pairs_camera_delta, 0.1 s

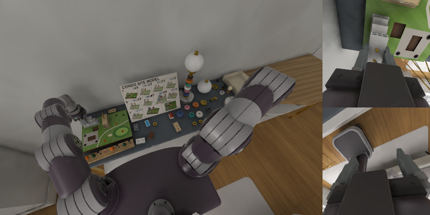R 299 203 748, 0 55 84, 100 -7 4, 94. L -541 88 879, 2 55 83, 33 78 -52, 35. Base. Camera 874, 0 -56 -83

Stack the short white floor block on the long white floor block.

R: position x=+0 y=+0 z=+0 rotation rx=+0.0 ry=-0.1 rz=+0.0 | L: position x=+0 y=+7 z=+12 rotation rx=+0.1 ry=-0.1 rz=+0.1 grip=-35 | base forward=+0 left=+0 turn_left=+0.0
